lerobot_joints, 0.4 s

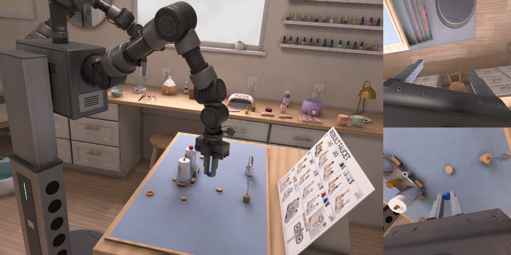R joints 6 128 -81 109 -14 19 -86, 112 -706 101, 0 -1 -100, -6 -100 1, 17. L joints 146 -10 -132 99 -28 48 -156, 457 -20 299, 0 0 -100, 0 100 0, 110. Torso joints 787. Base. Camera -699 -1145 619, 78 51 -36, 56 -82 6
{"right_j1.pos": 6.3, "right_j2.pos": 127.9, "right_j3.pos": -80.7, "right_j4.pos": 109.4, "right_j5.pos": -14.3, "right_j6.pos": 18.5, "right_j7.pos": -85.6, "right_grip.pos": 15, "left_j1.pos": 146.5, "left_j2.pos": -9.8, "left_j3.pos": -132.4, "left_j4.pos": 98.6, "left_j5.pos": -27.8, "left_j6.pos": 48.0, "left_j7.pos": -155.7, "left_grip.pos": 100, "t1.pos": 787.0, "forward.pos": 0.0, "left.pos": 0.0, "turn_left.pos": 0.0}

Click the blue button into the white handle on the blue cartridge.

{"right_j1.pos": 7.2, "right_j2.pos": 138.0, "right_j3.pos": -77.3, "right_j4.pos": 128.5, "right_j5.pos": -15.8, "right_j6.pos": 11.0, "right_j7.pos": -80.1, "right_grip.pos": 7, "left_j1.pos": 146.5, "left_j2.pos": -9.8, "left_j3.pos": -132.3, "left_j4.pos": 98.5, "left_j5.pos": -27.8, "left_j6.pos": 47.9, "left_j7.pos": -155.7, "left_grip.pos": 100, "t1.pos": 787.0, "forward.pos": -0.1, "left.pos": 0.0, "turn_left.pos": 0.0}
